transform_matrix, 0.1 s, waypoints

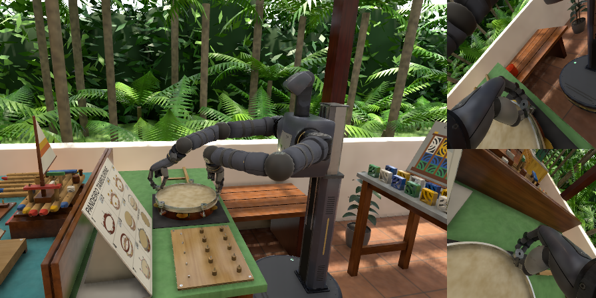R 713 39 68, 5 -1 -100, 96 -28 5, 16, tips 15 31 124, 25 61 125, 7 62 125, -10 43 56, -22 42 51. L 448 92 69, -2 -6 -100, 29 96 -6, 16, tips 15 -31 124, 24 -63 125, 6 -61 125, -10 -43 56, -22 -42 51. Base. Camera 652 1300 581, -17 -95 -26, -99 17 4
right matrix: 0.278 0.960 0.047 0.713 0.961 -0.277 -0.010 0.039 0.003 0.048 -0.999 0.068; gripper: 0.016; thumb: 0.015 0.031 0.124; index: 0.025 0.061 0.125; middle: 0.007 0.062 0.125; ring: -0.010 0.043 0.056; little: -0.022 0.042 0.051
left matrix: -0.957 0.290 -0.017 0.448 0.291 0.955 -0.057 0.092 -0.001 -0.059 -0.998 0.069; gripper: 0.016; thumb: 0.015 -0.031 0.124; index: 0.024 -0.063 0.125; middle: 0.006 -0.061 0.125; ring: -0.010 -0.043 0.056; little: -0.022 -0.042 0.051
base: 0.000 0.000 0.000

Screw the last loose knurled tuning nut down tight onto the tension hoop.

right matrix: 0.265 0.963 0.049 0.713 0.964 -0.265 -0.010 0.038 0.003 0.050 -0.999 0.069; gripper: 0.021; thumb: 0.015 0.028 0.124; index: 0.025 0.064 0.125; middle: 0.007 0.064 0.126; ring: -0.010 0.044 0.055
left matrix: -0.957 0.291 -0.016 0.447 0.291 0.955 -0.056 0.093 -0.001 -0.058 -0.998 0.069; gripper: 0.021; thumb: 0.015 -0.028 0.124; index: 0.024 -0.066 0.125; middle: 0.006 -0.064 0.125; ring: -0.010 -0.042 0.057
base: 0.000 0.000 -0.001
